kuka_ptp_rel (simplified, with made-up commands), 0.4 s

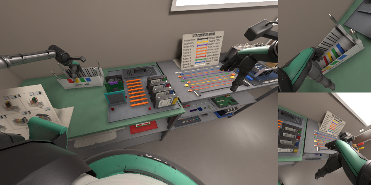R joints 123 72 -107 127 -104 73 -123, 439 -223 330, 0 1 -100, 100 1 0, 96, tips 15 -12 123, 21 106 124, 4 106 125, -13 107 122, -28 104 102. L joints 101 79 -119 78 69 -51 31, 465 607 126, -23 15 -96, -89 -42 14, 96, tips 15 20 119, 21 -110 122, 4 -84 125, -12 -84 122, -27 -87 109. Torso joints 360. Base. Head 17 49. Camera 87 22 563, 61 19 -77, 28 -96 -1

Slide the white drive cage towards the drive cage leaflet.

R: PTP_REL {A1 -0.02, A2 0.06, A3 -0.01, A4 0.03, A5 -0.03, A6 -0.02, A7 -0.02}
L: PTP_REL {A1 -4.36, A2 -2.19, A3 -0.75, A4 -2.73, A5 0.67, A6 4.98, A7 1.80}
L: GRIP(83.5)
L: SET_thumb({thumb_x 0.0, thumb_y -3.5, thumb_z 1.3})
L: SET_index({index_x -0.1, index_y 14.4, index_z 0.5})
L: SET_middle({middle_x 0.0, middle_y 6.5, middle_z 0.1})
L: SET_ring({ring_x 0.0, ring_y 6.5, ring_z 0.1})
L: SET_little({little_x 0.3, little_y 8.6, little_z 0.0})
